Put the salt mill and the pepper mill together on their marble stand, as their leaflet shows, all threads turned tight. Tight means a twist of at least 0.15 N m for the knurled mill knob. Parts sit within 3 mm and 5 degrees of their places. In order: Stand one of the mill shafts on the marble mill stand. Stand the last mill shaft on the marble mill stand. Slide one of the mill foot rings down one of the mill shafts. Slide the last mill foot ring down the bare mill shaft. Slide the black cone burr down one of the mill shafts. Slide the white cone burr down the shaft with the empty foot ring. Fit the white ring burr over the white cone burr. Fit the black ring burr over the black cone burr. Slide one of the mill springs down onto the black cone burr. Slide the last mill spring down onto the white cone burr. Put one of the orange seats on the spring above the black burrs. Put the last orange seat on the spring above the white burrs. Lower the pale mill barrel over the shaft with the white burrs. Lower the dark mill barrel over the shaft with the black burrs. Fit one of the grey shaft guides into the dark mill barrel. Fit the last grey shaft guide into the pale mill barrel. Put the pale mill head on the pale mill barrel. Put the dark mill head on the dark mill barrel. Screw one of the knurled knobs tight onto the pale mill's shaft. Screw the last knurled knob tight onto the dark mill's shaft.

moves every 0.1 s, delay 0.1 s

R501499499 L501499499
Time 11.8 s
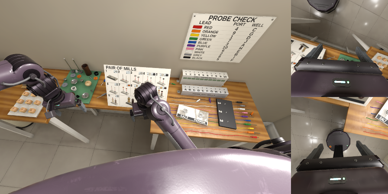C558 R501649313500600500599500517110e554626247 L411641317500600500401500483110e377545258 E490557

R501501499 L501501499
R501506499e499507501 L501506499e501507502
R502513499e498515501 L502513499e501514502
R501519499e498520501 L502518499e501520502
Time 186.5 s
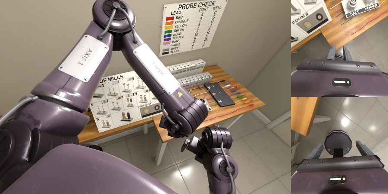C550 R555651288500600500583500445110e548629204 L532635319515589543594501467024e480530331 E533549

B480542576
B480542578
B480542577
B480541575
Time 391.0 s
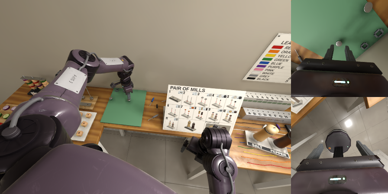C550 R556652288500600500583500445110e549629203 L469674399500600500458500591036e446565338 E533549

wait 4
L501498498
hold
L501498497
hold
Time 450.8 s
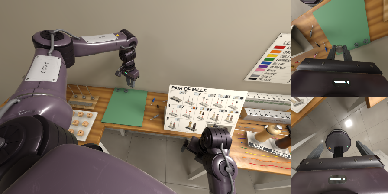C550 R556652288500600500583500445110e550629203 L482636390500600501420499559024e437544336 E533549

L539465488500495500500e527476502
L538464488500496500500e528475500
L536466489500496500500e529477499
L532471490500496500500e528481498
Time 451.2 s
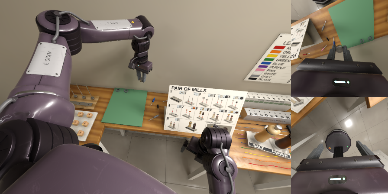C550 R556652288500600500583500445110e549629203 L499620386500600501416500554024e447534336 E533549

L524477492500497500500e523484497
L516484494e517489497
L510490496500499500500
L505494497
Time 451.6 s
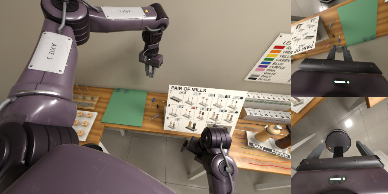C550 R555652288500600500583500445110e549629203 L508612383500600501414499550024e453528335 E533549

L502497497
L501498498500500499500
hold
L500499498500500500500
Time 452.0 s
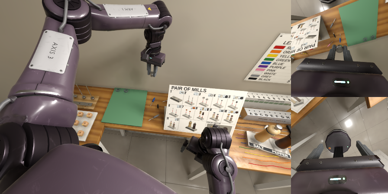C550 R555652288500600500583500445110e549629203 L509611383500600500413500550024e454528335 E533549

hold
B503495495
B508487486
B513477476
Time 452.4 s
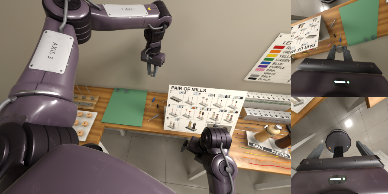C550 R556652288501600500583499445110e552629202 L510611383501600500413500550024e458528335 E533549

B517468466
B521459458
B525453451
B527448446
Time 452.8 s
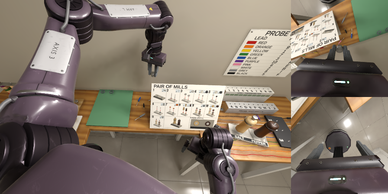C550 R557652288500600500583500445110e553629201 L511611383500600500413500550024e461528335 E533549

B528444442
B529442440
B529442439
B529443440
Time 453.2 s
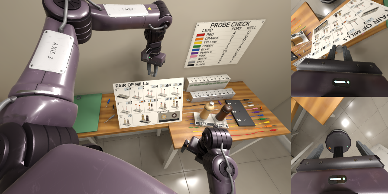C550 R556652288500600500583500445110e553629201 L510611383500600500413500550024e460528335 E533549

B528446443
B526450448
B522456454
B519464462
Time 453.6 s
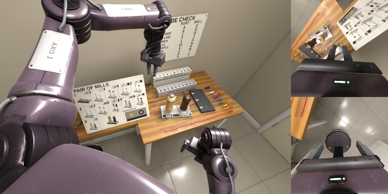C550 R555652288500600500583500445110e550629201 L509611383500600500413500550024e456528335 E533549

B515473470
B510481480
B505490490
hold
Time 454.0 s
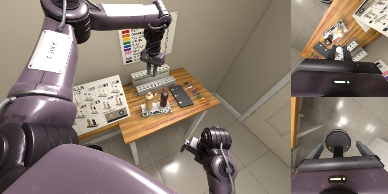C550 R554652288500600500583500445110e548629203 L508610383499600500413499550024e452528335 E533549

hold
hold
hold
hold
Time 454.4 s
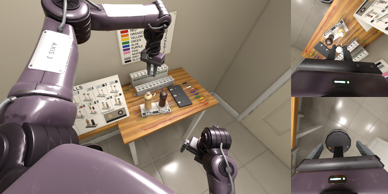C550 R556652288500600500583500445110e550629203 L510611383500600500413500550024e455528335 E533549

hold
hold
hold
L500500498
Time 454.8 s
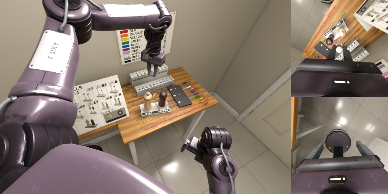C550 R555652288500600500583500445110e549629203 L509611383500600500413500550024e453528335 E533549

L504505499
L510512501500499500500
L518522503500498500500
L525531505501497500500
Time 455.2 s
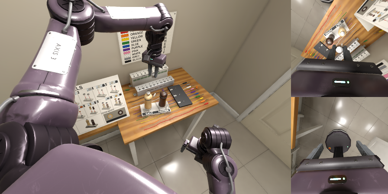C550 R556652288500600500583500445110e550629203 L513615384500600500413500549024e459531336 E533549

L528538506501496500500
L530540506500496500500
L527537505500497500500
L523532504501497499500
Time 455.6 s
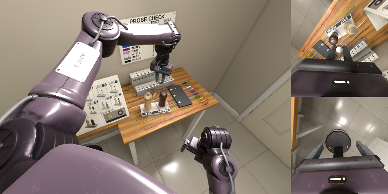C550 R555652288500600500583500445110e549629203 L525632387499600499410500544024e476544336 E533549

L517524503
L511516501501499500500
L506509500
L502505499
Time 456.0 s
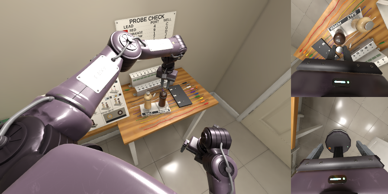C550 R555652288500600500583500445110e549629203 L532642389500600500409500542024e485552333 E533549

hold
hold
hold
hold
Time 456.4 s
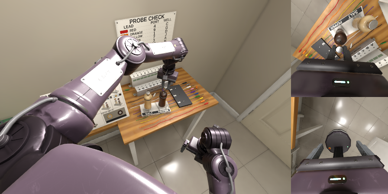C550 R555652288500600500583500445110e549629203 L532643389500600500409500542024e486552333 E533549

hold
hold
hold
L498500497
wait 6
L499499497
L498499495
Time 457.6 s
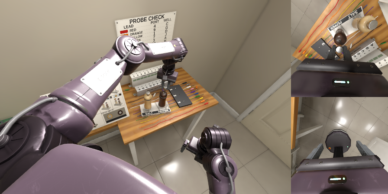C550 R555652288500600500583500445110e549629203 L532644389500600500409500542024e485552333 E533549

L497500494500499500500
L496500494
L496501493
L497500493
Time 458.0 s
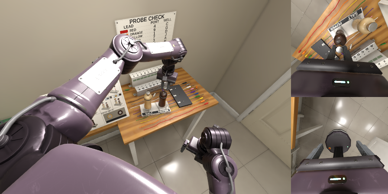C550 R555652288500600500583500445110e549629203 L531644388500600500409500541024e482551334 E533549

L497501493
L497502494
L497503495
L498504497
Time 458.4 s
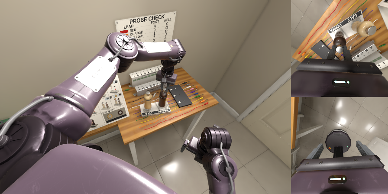C550 R555652288500600500583500445110e549629203 L530645386500600500409500541024e479551335 E533549

L499504497
L500503497
L500502498
Le506501498
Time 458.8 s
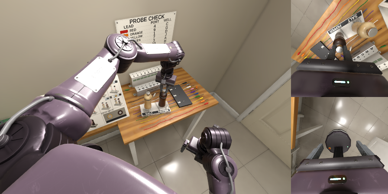C550 R555652288500600500583500445110e549629203 L530647386500600500409500541024e480552335 E533549

hold
hold
hold
L499500498500513500500
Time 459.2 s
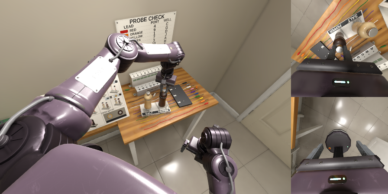C550 R555652288500600500583500445110e549629203 L530647386500600500409500541024e480551335 E533549

L499500498500527500500
L499500498500539500500e504503499
L499500498500548500500
L499500498500552500500e504503499
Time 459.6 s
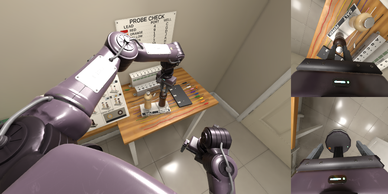C550 R555652288500600500583500445110e549629203 L530647386500600500436500577024e480550335 E533549

L499500498500552500500e504505499
L499500498500552500500
L499500498500553500500e505503498
L499500498500553500500e505506500
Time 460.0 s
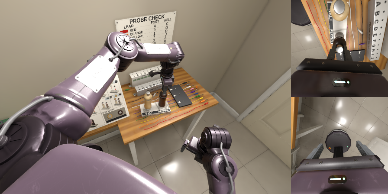C550 R555652288500600500583500445110e549628203 L530647386500600500511500599024e480550335 E533549

L499500498500553500500e505505500
L499500498500552500500
L499500498501552500500e503502499
L499500498501553500500
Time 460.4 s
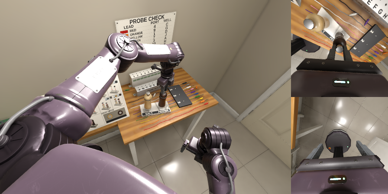C550 R555652288500600500583500445110e549629203 L530648386500600500579500561024e480551335 E533549

L499500499500553500500e505505498
L499500499500553500500e505506499
L499500499500552500500e505505499
L499500498501552500500e503504500
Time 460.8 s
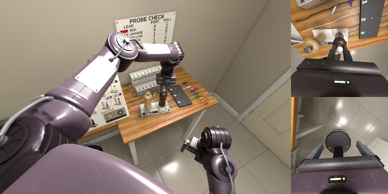C550 R555652288500600500583500445110e549629203 L530647386500600499599500484024e480551335 E533549

Re500499502 L499500498501552500500
L499500498500553500500e505503498
L500500498500553500500
L500500499500553500500e506502499
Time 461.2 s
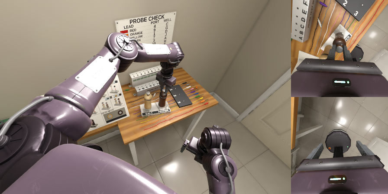C550 R555652288500600500583500445110e549629204 L530647386500600500557500418024e480550335 E533549

Re499498502 L499500498501552500500e504504499
L499500498501552500500e502505499
L499500499500553500500
L499500499500553500500
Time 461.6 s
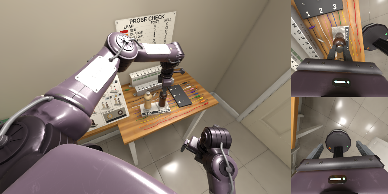C550 R555652288500600500583500445110e549629203 L530647386500600500481500402024e480551335 E533549

L500500498501550500500
L500500498501539500500
L500501498500525500510
L500501498500513500509
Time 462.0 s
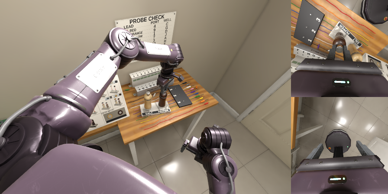C550 R555652288500600500583500445110e549629203 L530647386500600500425500434024e481547335 E533549

hold
hold
L500498499500497500500
L499498498500487500500
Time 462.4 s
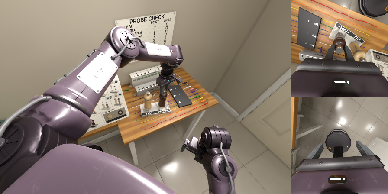C550 R555652288500600500583500445110e549629203 L530648385500600500420500440033e481547334 E533549

L499498498500475500500
L499499499500462500500
L500499498500453500500
L500499498500450500500
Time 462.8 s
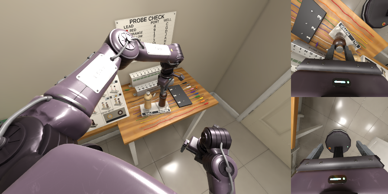C550 R555652288500600500583500445110e549629203 L530648386500600500455500411033e480550335 E533549

L499499498500450500500
L499499498500449500500
L499499498500449500500
L499499497500450501500
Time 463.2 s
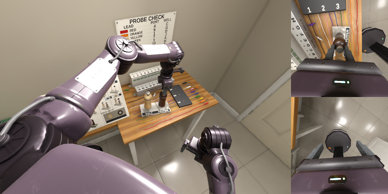C550 R555652288500600500583500445110e549629203 L530648386501600499531499405033e479555335 E533549

L499499498500450501500
L500499497500449500500
L500499497500449500500
L499499498500450500500e506502499
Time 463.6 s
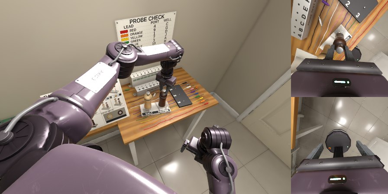C550 R555652288500600500583500445110e549629203 L530648386500600499589499454033e479559335 E533549

L499499497500450500500
L499498498501449501500e504500497
L499500497500449501500
L500499497500450500500e505501498
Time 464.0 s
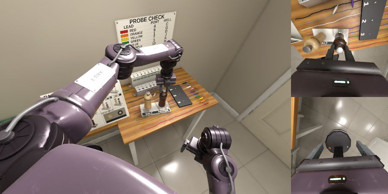C550 R555652288500600500583500445110e549629203 L530648386500600500596500529033e480558335 E533549

L499499497500449500500
L499498498500449500500e505500498
L499499498500450500500
L500499498500450500500e507501498
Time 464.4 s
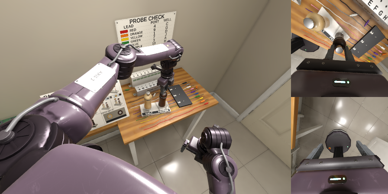C550 R555652288500600500583500445110e549629203 L530648386500600500548500588033e479558335 E533549

L499500497500449500500e505500499
L499498497500449500500
L499498497500449500500e505503499
L499500497500449500500e505500499
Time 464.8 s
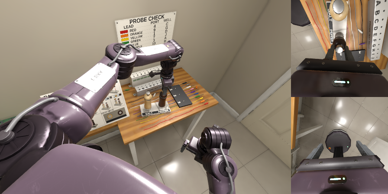C550 R555652288500600500583500445110e549629203 L530648386501600500472500596033e479559335 E533549

L500499497500450500500
L499498498500450500500e505501498
L499499498500449500500
L499499497500449500500e506503499
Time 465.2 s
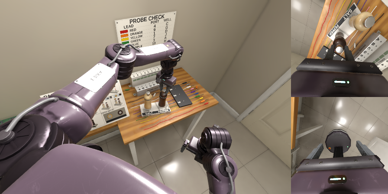C550 R555652288500600500583500445110e549629203 L530648386500600500413500549033e479558335 E533549

L499500497499452500500
L499499498500463500500
L499499497500475500500
L499498498500487500500
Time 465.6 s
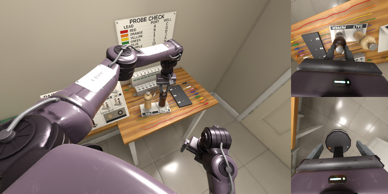C550 R555652288500600500583500445110e549629203 L530648386500600500401500488033e480560335 E533549

hold
L500499497
L499499497500500500482
hold
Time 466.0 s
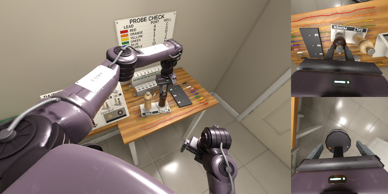C550 R555652288500600500583500445110e549629203 L530648386500600499402500480033e480560335 E533549

hold
hold
hold
hold
hold
